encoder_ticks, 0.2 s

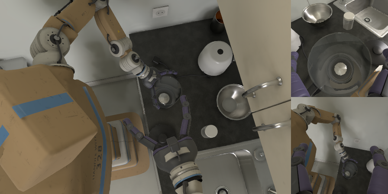R joints 116 38 -76 111 -31 37 -161, 288 12 702, -15 90 -41, 98 18 2, 126, tips 0 -74 146, 0 74 147. L joints 50 56 -101 119 8 -33 153, 396 169 221, 62 -49 -61, -62 -78 0, 126, tips 0 92 134, 0 -91 136. Torso joints 738. Camera 248 -67 1252, 4 21 -98, 98 -20 -1
3373,2484,1189,3309,1692,2472,216,126,0,-74,146,0,74,147,2623,2689,896,3401,2139,1673,3790,126,0,92,134,0,-91,136,738

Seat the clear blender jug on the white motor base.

3372,2484,1188,3310,1692,2470,215,126,0,-74,146,0,74,147,2609,2672,877,3369,2174,1690,3772,126,0,89,137,0,-89,137,738
